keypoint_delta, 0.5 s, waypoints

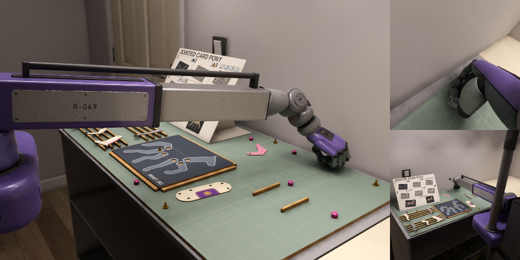R 393 443 968, 16 95 26, 85 0 -52, 0, tips 18 38 104, 19 55 103, 6 36 86, -9 31 79, -18 32 70. Base. Camera 452, 0 33 94, 100 0 0

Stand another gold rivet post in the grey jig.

R500497500495501502503501498t501504497i501496498m501497492r500498493l501499492 B500500500
